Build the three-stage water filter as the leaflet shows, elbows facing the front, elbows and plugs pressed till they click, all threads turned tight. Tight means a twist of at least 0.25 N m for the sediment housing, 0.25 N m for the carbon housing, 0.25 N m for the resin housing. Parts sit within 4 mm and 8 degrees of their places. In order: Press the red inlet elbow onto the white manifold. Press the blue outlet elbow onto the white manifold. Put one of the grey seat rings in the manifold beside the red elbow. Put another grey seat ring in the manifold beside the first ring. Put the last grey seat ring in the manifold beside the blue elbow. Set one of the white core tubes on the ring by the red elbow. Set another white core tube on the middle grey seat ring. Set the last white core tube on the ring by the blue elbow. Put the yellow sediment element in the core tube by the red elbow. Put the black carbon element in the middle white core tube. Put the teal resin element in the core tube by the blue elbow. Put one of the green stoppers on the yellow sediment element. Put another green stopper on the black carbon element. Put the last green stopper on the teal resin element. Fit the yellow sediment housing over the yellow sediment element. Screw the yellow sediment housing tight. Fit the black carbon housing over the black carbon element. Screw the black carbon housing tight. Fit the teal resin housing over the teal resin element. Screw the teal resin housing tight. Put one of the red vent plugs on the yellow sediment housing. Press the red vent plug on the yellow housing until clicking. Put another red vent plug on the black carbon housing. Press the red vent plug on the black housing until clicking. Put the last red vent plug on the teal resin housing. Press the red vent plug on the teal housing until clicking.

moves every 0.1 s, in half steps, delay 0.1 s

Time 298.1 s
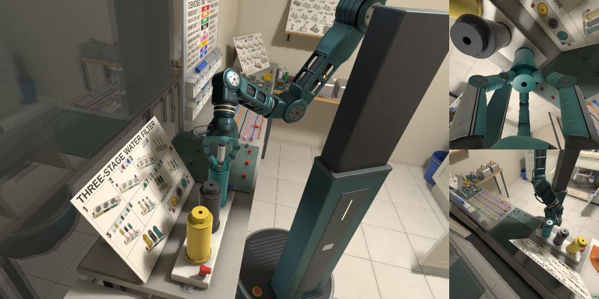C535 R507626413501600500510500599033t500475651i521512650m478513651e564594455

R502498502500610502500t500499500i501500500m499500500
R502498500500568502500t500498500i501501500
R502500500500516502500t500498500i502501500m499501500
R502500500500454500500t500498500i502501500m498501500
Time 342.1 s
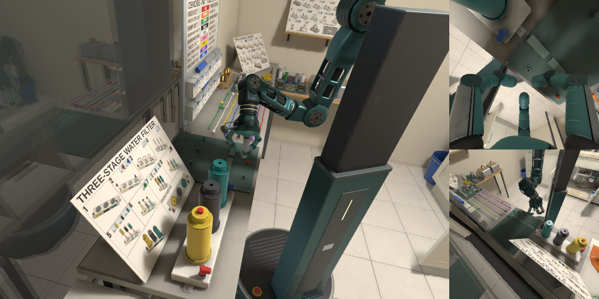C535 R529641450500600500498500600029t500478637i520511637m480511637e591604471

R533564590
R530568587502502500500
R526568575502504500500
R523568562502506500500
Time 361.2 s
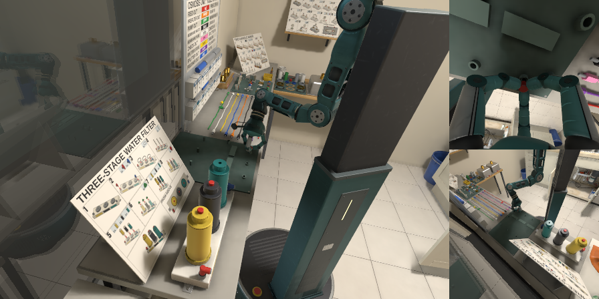C535 R544670501500600500539500592011t500485635i511507635m488507636e601605473

R491440475500494498500
R479434452500488498500
R470434431498484500500
R464438416498482500500
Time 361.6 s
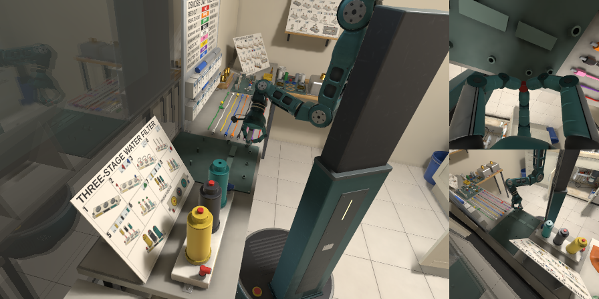C535 R542658496500600501535499594011t500485635i511507635m488507636e601605473

R462444412500482500500
R462448410500482500500
R461450408498482500500
R459452407498484500500
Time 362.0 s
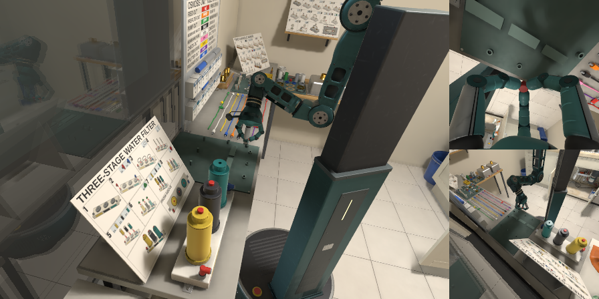C535 R535646478500600501523499597011t500485635i511507635m488507636e599605473

R459454407498486500500
R459456407498490500500
R459458407498492500500
R459458407498494500500
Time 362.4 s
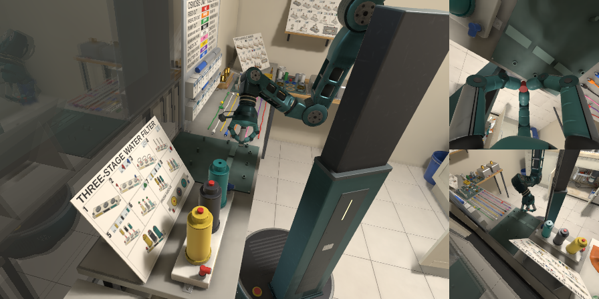C535 R527637459500600501513499599011t500485635i511507635m488507636e590604473

R459458405498496500500
R459458405
R459460405
R459464405498502500500
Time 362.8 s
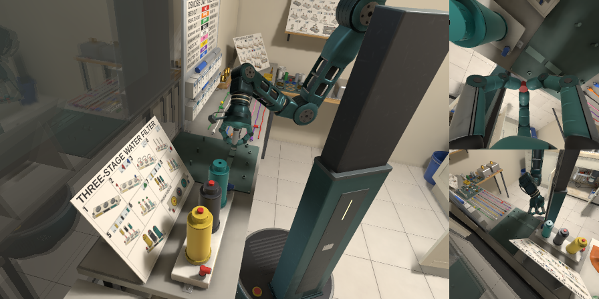C535 R518628439500600501510499599011t500485635i511507635m488507636e577601467

R461468406498504500500
R464474414
R470486427500504502500
R479502452500504502500i495496497m506495496
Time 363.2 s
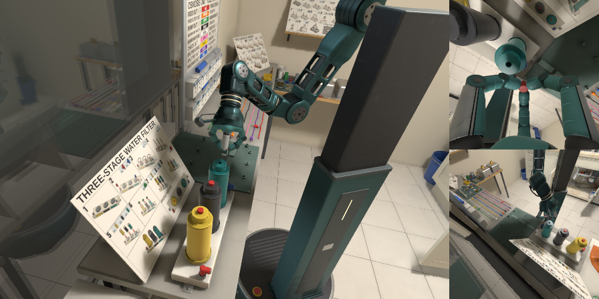C535 R510622420501600500512500599011t500485635i511507635m488507636e566596458

R489514475i495496497m506495496
R497514492i495496497m506495496
R500506498498500500500i495495496m506495496
Ri495495496m506495496
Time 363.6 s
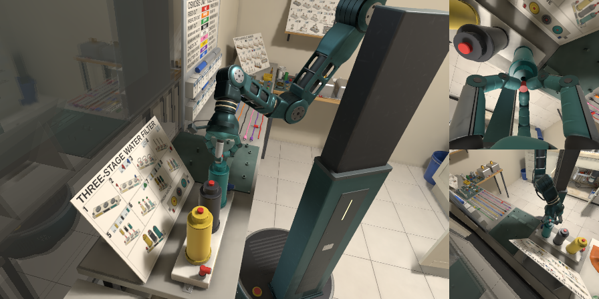C535 R507623413500600501514499599011t500485635i512507636m488507636e564594455

Ri495495496m506495496
R500502500i495495496m505495496
R500506500i495495496m505495495
R500510500i495495496m505495495
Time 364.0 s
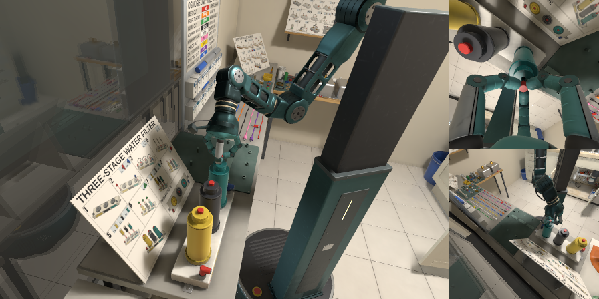C535 R507623413500600500514500599011t500485635i512507636m488507636e564594455

R500510500i495495496m505495496
R500510500i495495496m505495496
R500510500i495495496m505495496
R500510500i495495496m505495496
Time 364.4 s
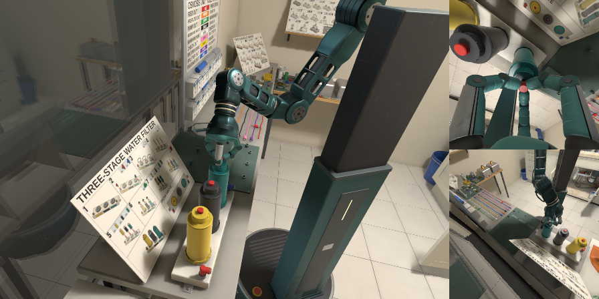C535 R507625413500600500514500599011t500485635i511507636m488507636e565595455

Ri495495496m505495496
Ri495495496m505495496
R500502500i495495496m505495496
Ri495495496m505495496
